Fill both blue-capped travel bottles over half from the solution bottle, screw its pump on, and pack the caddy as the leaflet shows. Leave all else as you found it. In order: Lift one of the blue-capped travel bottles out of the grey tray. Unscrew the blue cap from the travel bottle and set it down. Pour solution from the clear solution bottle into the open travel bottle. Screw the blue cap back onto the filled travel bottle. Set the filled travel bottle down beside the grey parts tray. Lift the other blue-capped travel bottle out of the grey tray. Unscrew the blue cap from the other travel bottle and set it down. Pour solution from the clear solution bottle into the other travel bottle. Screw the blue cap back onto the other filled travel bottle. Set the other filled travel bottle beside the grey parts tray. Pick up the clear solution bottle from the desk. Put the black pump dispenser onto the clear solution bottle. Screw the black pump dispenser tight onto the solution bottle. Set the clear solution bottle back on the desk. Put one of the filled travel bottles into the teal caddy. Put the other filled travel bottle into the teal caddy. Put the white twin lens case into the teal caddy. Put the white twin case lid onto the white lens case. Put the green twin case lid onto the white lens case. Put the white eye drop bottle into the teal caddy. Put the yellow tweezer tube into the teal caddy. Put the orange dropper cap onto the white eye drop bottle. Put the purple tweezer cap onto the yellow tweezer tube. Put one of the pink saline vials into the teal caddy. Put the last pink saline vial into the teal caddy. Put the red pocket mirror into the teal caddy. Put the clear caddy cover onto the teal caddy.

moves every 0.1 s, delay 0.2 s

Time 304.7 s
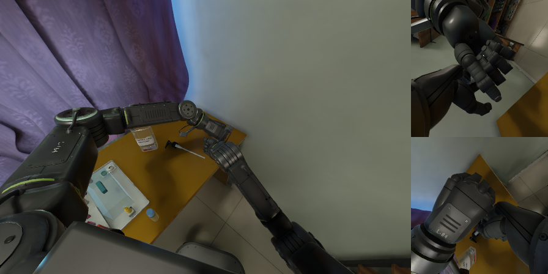C549 R497616346428516567546584530000t516552592i517533558m504531557r492529553l483531545e560621257 L518621351542584534423514562007t513489604i517470558m505469557r492466555l482467550e421570315 E514549

Rr501503491l498503501 Li500496496m500496494
Li500496496
hold
Rm500504498r500504498l503499499 Li501496496
Rm499506498r500506498l505497498 Lt500499500
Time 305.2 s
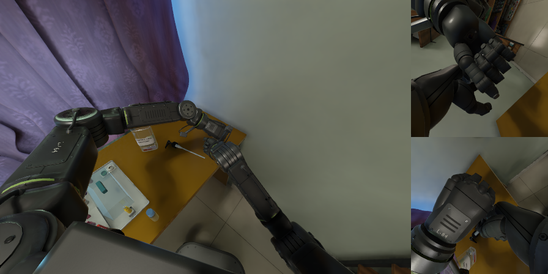C549 R497616346428516567546584530000t517553589i518533558m505530555r491528551l479533547e560621257 L518621351542584534422514562008t513489604i516468556m505469556r492466555l482467550e421570315 E514549

Rm499507499r501506497l507497497 Lt500485500
Rl507497497 Lt502470497i501496495
Rr501503493l504500498 Lt506456486
Rm500505495r501502490l499503499 Lt509456473
Rm500504494r500502489l495505502 Lt508469472i501497494
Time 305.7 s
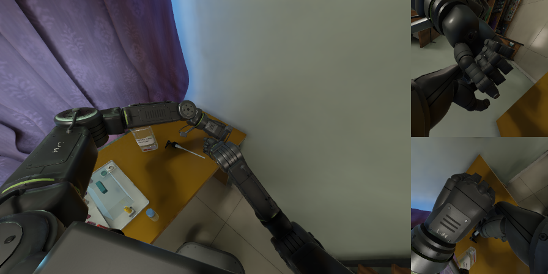C549 R497616346428516567546584530000t517554589i518533558m504532558r492530554l485529545e560621257 L518621351542584534423514562000t513476604i517467557m505468556r492466555l482467550e421570315 E514549

Li500497493m500496494
Li499497492
Rm500503497r499503497l502500500 Li497498491
Rm500505495r498505496l504498500
Rr498504495l505497499 Li496498490m500496493
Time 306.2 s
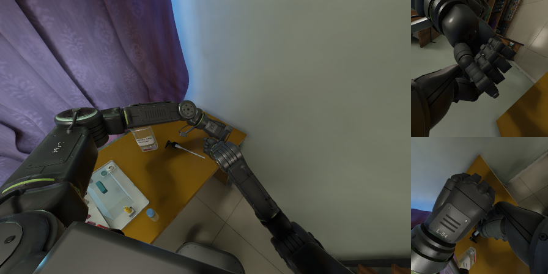C549 R497616346428516567546584530000t518554589i518533558m504531556r493528552l479533546e560621257 L518621351542584534422514562000t517446589i518467556m505468556r492466555l482467550e421570315 E514549

Rm500504495l505497499
Rr500503492l504498498
Rm500504494r501503490l501501498
R500499499501498503500r502502489l498504499 L501498498500500500500
R499497499505496508500 L501497498499501499500
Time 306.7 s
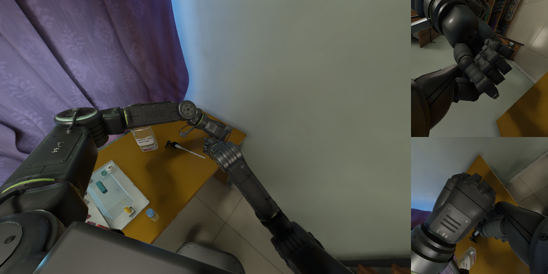C549 R497616346428516567546584530000t518554589i518533558m505531556r491529553l484528545e560621257 L518621351542584534422514562000t517447588i516467556m504468555r492466555l482467550e421570315 E514549

R499495498508494513500 L502497497499501497500
R499494497510493516500 L502497497498502496500
R499494497511492518500 L502498497498502496500
R499493497511491518500 L502498497498502496500
R500494497511491518500e519501490 L503498497498502496500
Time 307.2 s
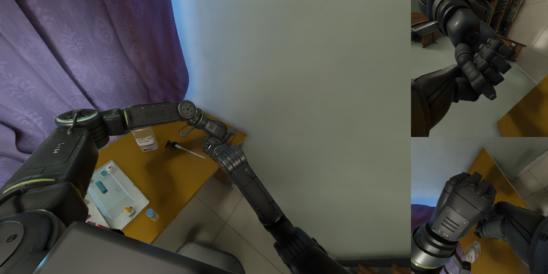C549 R497614346424503565535585538000t518554589i518533558m505531556r493528552l480532544e562623253 L518621351544584532423517562000t517447589i515467556m504468555r492466555l482467550e421572314 E514549

R500493496512491518500e520499492 L503498497498502496500
R500494496512491518500e521497495 L503498496498502496500
R501494495511491518500e523495499 L502498496498502496500
R501494496510493516500e522494503 L502497497498502497500
R501496497506495511500e517494505 L502498497
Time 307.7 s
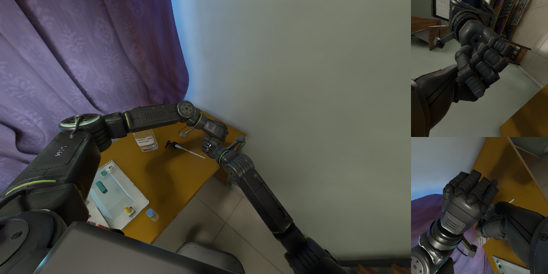C549 R496611345420473553509583555000t518554589i518533558m505531556r493528552l480532545e568624248 L519621350550582527426524563000t517447589i515467555m504468554r492466555l482467550e421575314 E514549

Re511495504
hold
hold
hold
R500500499501498503500 L501498498500501499500
